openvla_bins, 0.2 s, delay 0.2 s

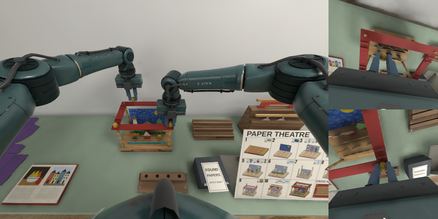R 27 62 559, 0 75 66, 100 -1 1, 19. L -158 -58 631, 0 75 66, 100 -1 1, 19. Base. Head 0 41. Camera 626, 0 -75 -66

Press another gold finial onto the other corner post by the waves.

128 131 130 128 128 128 0 128 128 128 128 128 128 0 128 128 128 128 128
